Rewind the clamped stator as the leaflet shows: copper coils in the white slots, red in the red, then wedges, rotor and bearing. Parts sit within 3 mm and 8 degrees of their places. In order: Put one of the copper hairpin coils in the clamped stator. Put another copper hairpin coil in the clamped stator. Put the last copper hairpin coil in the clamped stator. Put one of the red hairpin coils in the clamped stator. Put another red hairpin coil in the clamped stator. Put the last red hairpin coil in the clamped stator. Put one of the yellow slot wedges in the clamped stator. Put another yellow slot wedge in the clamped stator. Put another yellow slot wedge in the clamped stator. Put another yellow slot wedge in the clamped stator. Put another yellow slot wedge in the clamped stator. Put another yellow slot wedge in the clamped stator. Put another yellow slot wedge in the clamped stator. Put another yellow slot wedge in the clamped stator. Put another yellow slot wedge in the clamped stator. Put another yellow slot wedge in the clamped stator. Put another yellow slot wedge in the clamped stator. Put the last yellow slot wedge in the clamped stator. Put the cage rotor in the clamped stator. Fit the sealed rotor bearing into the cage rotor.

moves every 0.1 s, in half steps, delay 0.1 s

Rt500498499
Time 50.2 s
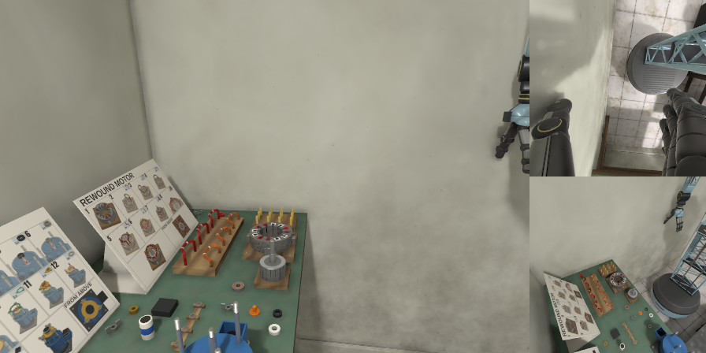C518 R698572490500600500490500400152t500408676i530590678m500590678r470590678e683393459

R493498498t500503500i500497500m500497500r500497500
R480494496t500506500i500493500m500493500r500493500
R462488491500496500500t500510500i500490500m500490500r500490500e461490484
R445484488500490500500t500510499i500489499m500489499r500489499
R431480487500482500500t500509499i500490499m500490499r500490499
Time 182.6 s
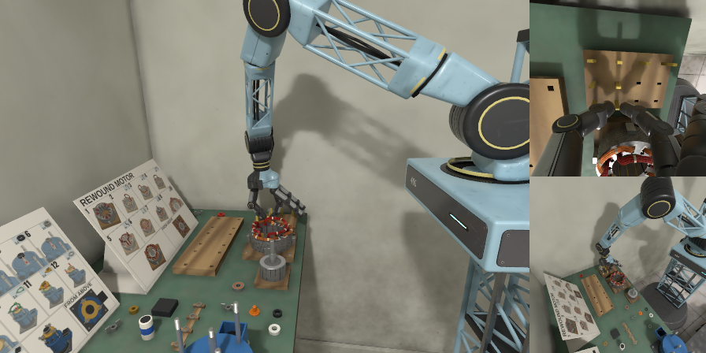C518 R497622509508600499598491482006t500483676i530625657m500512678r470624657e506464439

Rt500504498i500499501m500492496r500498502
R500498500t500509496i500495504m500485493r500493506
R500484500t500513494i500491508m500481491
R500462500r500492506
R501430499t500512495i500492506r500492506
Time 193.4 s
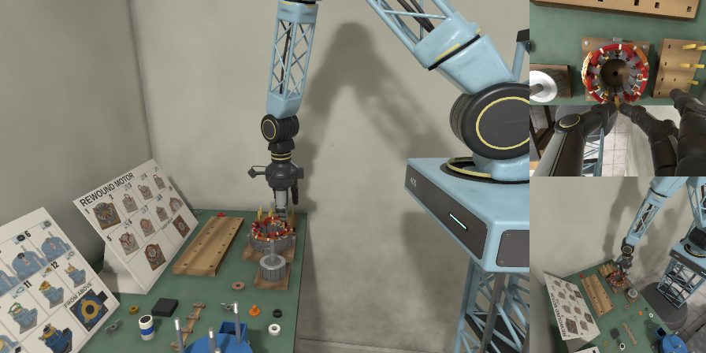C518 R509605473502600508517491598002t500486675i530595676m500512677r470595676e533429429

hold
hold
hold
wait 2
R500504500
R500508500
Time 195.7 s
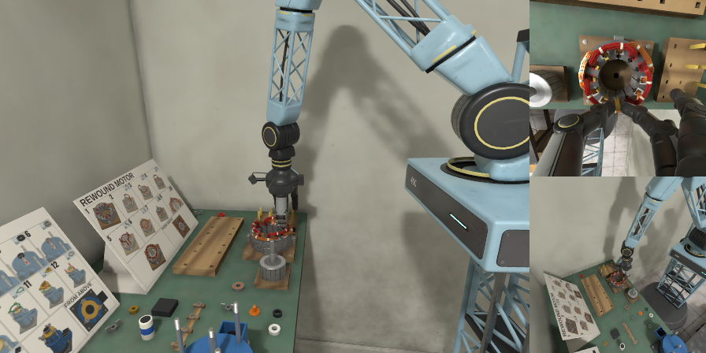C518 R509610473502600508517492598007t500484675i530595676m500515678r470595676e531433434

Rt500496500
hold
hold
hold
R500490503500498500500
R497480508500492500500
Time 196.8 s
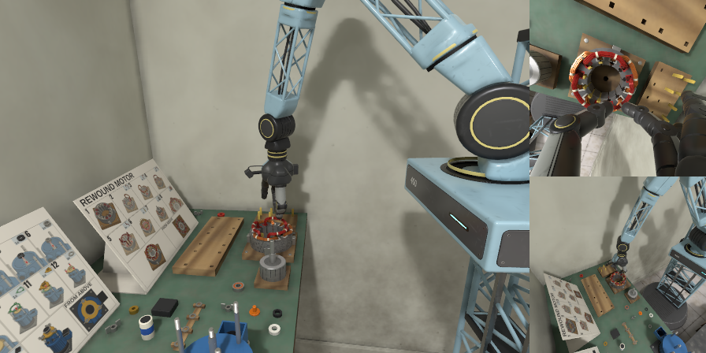C518 R503605487498600508472491596013t500480675i530613667m500517678r470614665e537432444

R464512582500422500500i500511491r500509492
R465510583500422503500i500508494r500507494
R465510586500420503500i500504497
R464512585500420503500
R464518582500424500500e545552600
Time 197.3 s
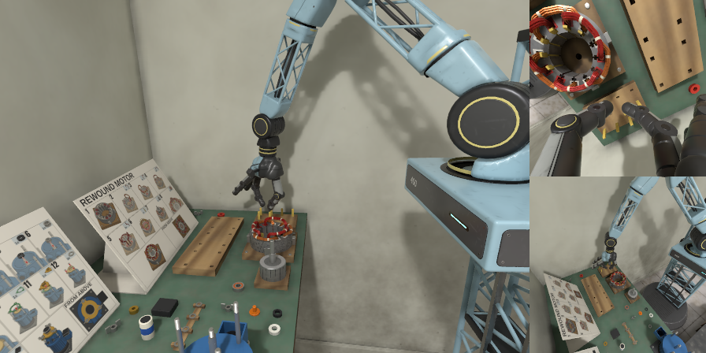C518 R495608506494600505419492558014t500480676i530625657m500517678r470624657e544439463

R469524572500434500500e539556589
R479532551500454503500e520550566
R488538525500474503500e505540541
R494532508e495528521
R500522503e494514508
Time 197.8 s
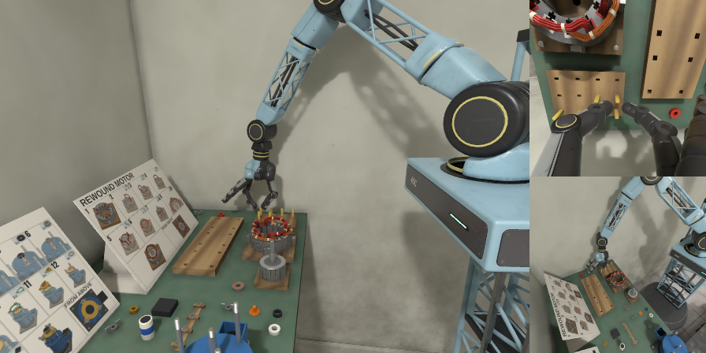C518 R488616520492600501402492517013t500480676i530625657m500517678r470624657e551452483

Re496504501
hold
R500500500500500500500
hold
hold
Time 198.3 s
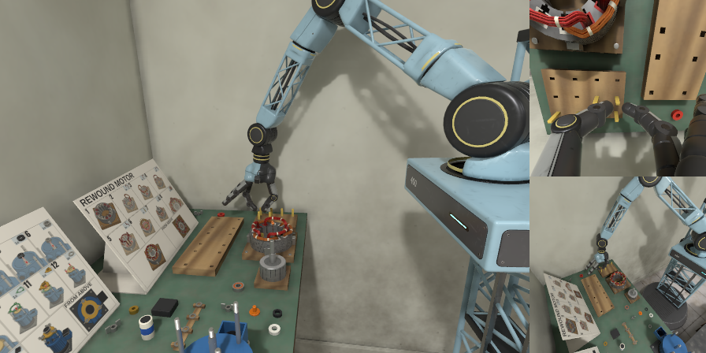C518 R489618520491600502402491517013t500480676i530625657m500517678r470624657e550454484

R499504499
R499508499
R500514500
R500516500
R500514500
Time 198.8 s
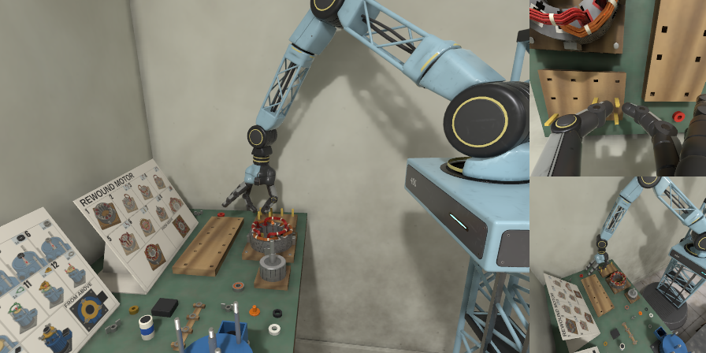C518 R488620520491600501402491517013t500480676i530625657m500517678r470624657e549456485

R499510499t500503500m500498501
R500506500t500506500m500496501
Rm500495500
Rt500506500m500494500
Rt500503500m500497500
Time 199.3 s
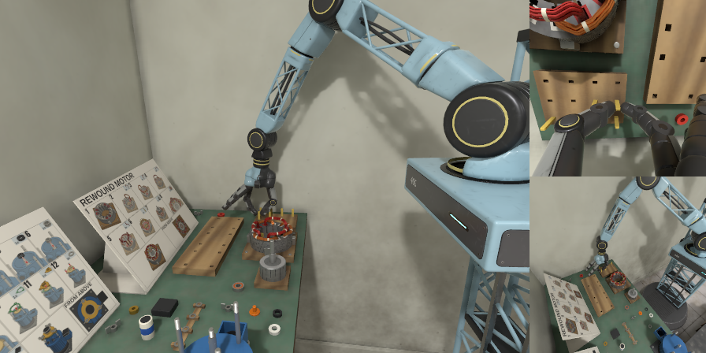C518 R488622520492600502402491517006t500485676i530625657m500514679r470624657e549457485

Rt500504498i500499501m500493497r500499501
Rt500509496i500495504m500485493r500494505
R500496500t500513493i500493506m500478489r500493506
R500484500i500493506m500480490r500492506
R500462500t500513494i500492506m500479490r500492506
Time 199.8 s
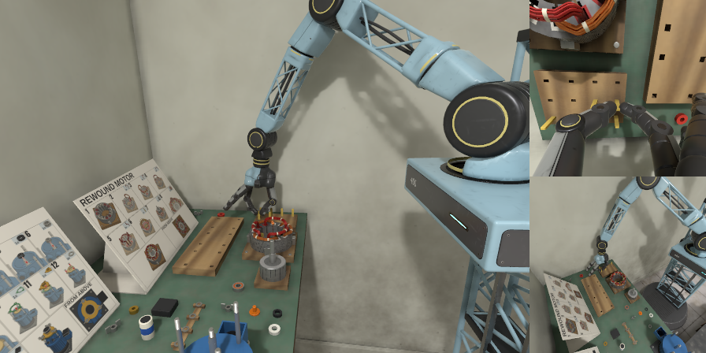C518 R488621520491600502402491517002t500487676i530620661m500512678r470619662e549457485

R500434500i500492506r500492506
R502414496500502500500i500492506r500492505
R508410485500510500500i500492505r500492505
R516424467499524499500i500493505r500492505
R528452439499542499500i500496502r500492505
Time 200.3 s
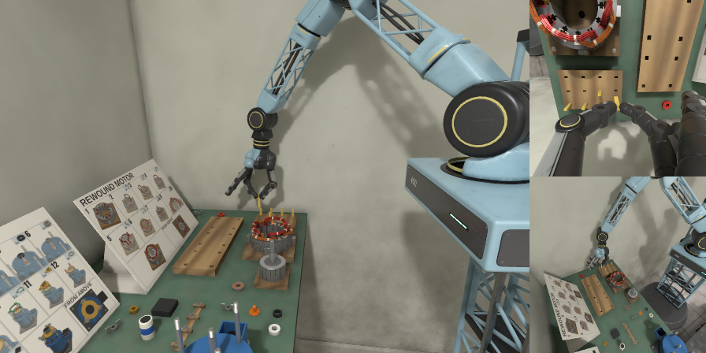C518 R490601517491600503404491526002t500487675i530607671m500512678r470606670e555441475

R539476415499558499500i500496502r500492505
R547492403500568500500i500501499r500493504
R550496400500572500500
R550500403499568499500
R545500407500564497500
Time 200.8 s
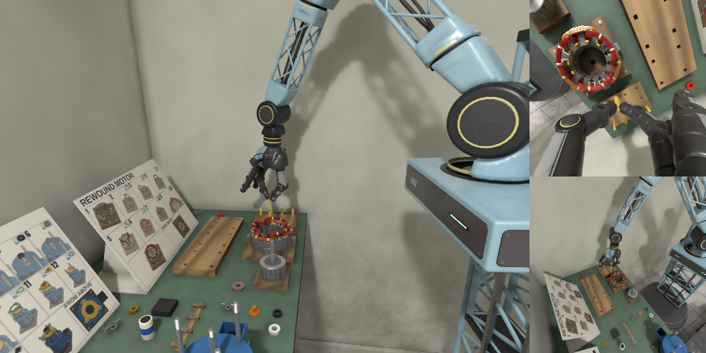C518 R501597495493600507431491572002t500487675i530602674m500512678r470598675e551430457

R538506420500556497500
R530512435499546499500
R520524460499530499500
R509534483
R502532496
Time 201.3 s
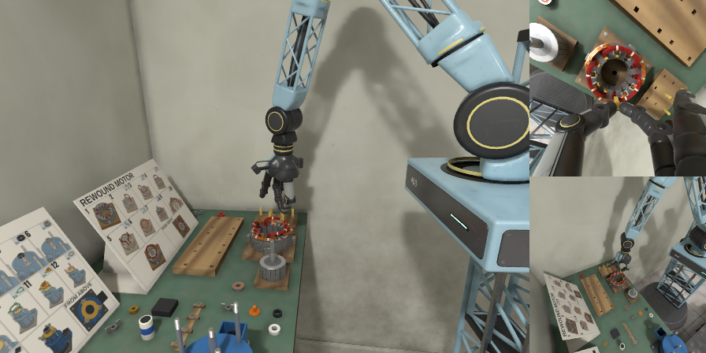C518 R509601479497600508465491593002t500487675i530603673m500512678r470597676e544426440

R500522500
R500512500500500500500
hold
hold
hold
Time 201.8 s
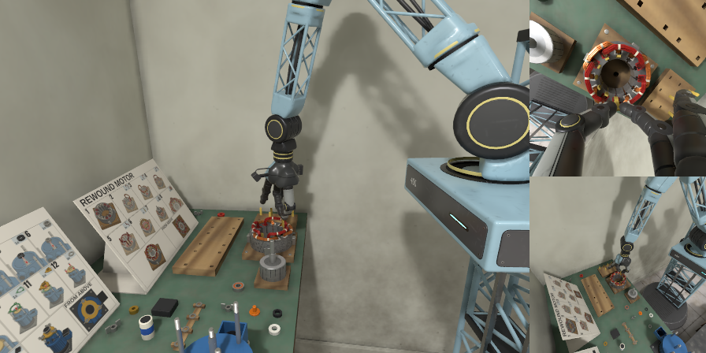C518 R509605479498600508465492593002t500487675i530603673m500512678r470597676e540429442

hold
R500500500503500500500
R501502499504500502500
R500506497504500502500
R500510500
R500514500
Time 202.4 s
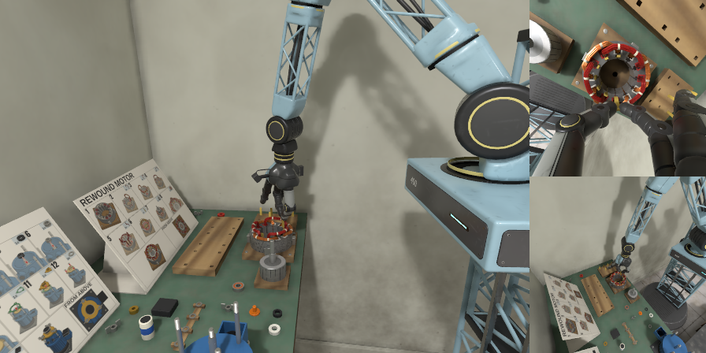C518 R509607479497599510465489593002t500487675i530603673m500512678r470597676e539430441

R500512500
R500512500
R500510500
hold
hold
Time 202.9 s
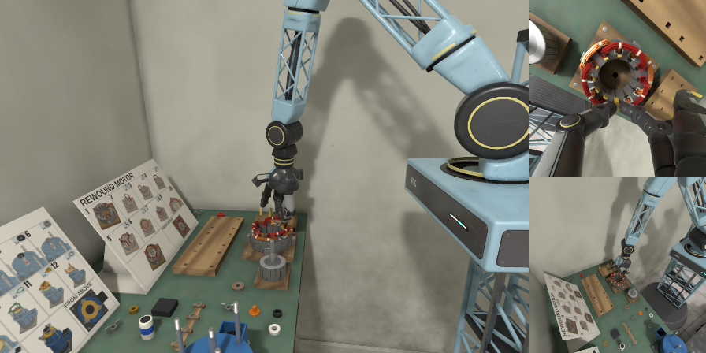C518 R509609479497599511465489593002t500487675i530603673m500512678r470597676e537432442

hold
Rt500506498i500502499m500489496
Rt500501500i500501500m500499500
Rt500499500m500501500
hold
Rt500499499i500499501m500500499
Rt500499499i500500501m500501499r500502499
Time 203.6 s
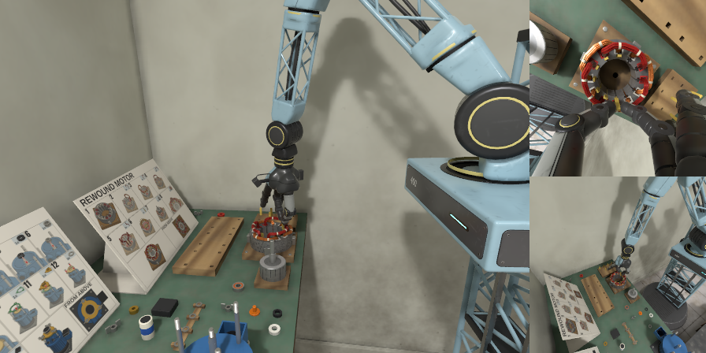C518 R509609479497599511465489593006t500485676i530604673m500514679r470597676e537432442

Rt500496500i500502499m500503500r500503498
Rt500496500m500504500
Ri500507496m500503500r500505497
Ri500509494m500501500r500514492
Ri500514490r500516490
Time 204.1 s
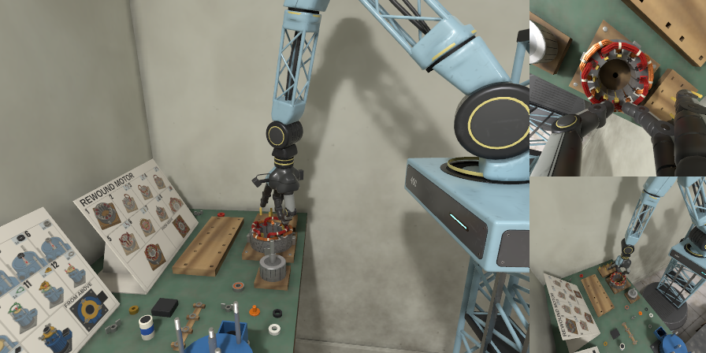C518 R509609479497599511465489593013t500481675i530605672m500518678r470600674e537432442

Ri500511492r500516489
Ri500507495r500513490
Ri500509492
Ri500506495r500506495
R499496501500498500500
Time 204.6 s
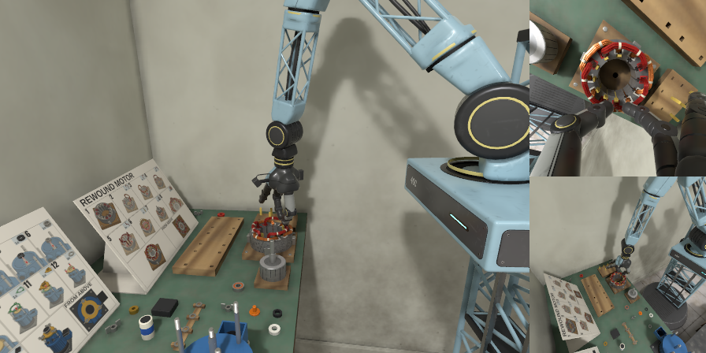C518 R509609479497599511465489593014t500481675i530618663m500518678r470622659e537432442

R498484507500496500500i500505496
R492478527500486500500i500504496
R478478556500468500500
R470488579497454500500i500503497
R468500592497448500500i500505496
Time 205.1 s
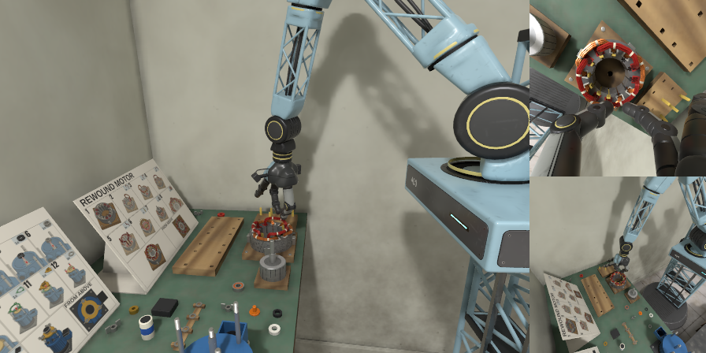C518 R507606484496599510454489588014t500481675i530621660m500518678r470624657e541430446

R468508595499446501500
R466512596500444500500i500503497
R463512602500442500500
R461514606499440501500
R460518607499440501500e545568605
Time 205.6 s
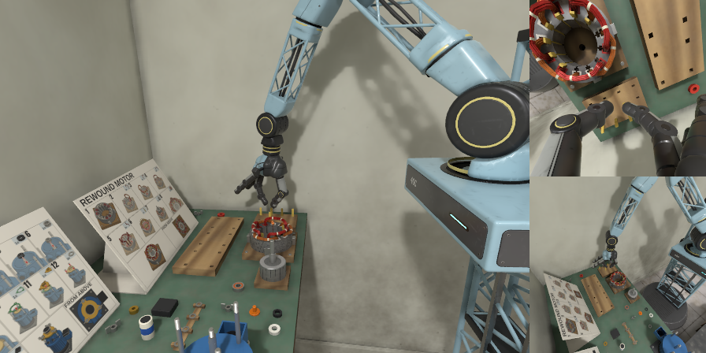C518 R497607509493600506417491554014t500481675i530625657m500518678r470624657e550440469

R466526591499448501500
R477538564500464500500
R487538533501480501500
R494532511
R499518501501500501500
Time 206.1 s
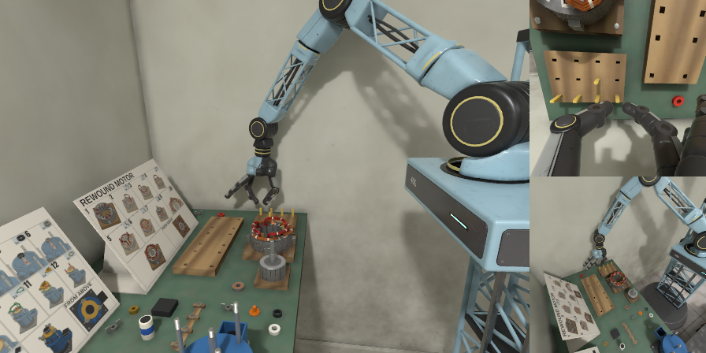C518 R490616530492600501402492517014t500481675i530625657m500518678r470624657e556457490

hold
R499500499
R501500499
hold
R500502500
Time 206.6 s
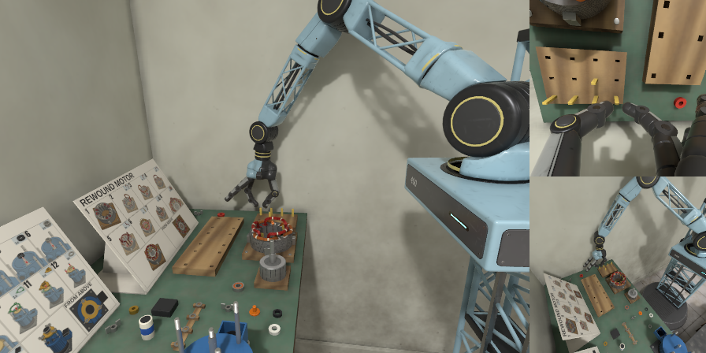C518 R490617530491600501402491517014t500481675i530625657m500518678r470624657e555457490

R500506500
R500512500
R500516497
R500516497500502500500
R499514499t500499501
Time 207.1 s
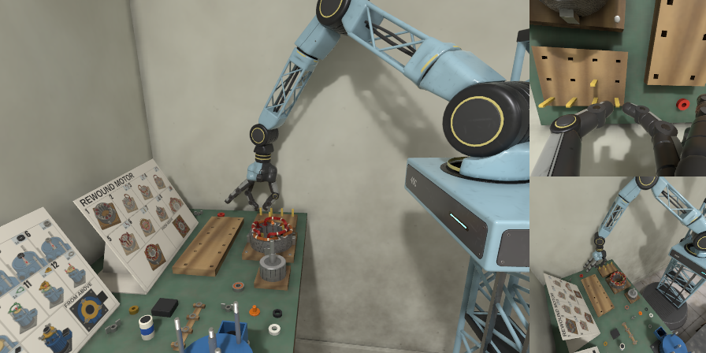C518 R490621530492600501402491518014t500481675i530625657m500518678r470624657e554459491

R500508500t500503501m500496500
R500504500t500504500m500495500
Rt500505500m500495500
R500500500t500506500m500495500
Rm500495500
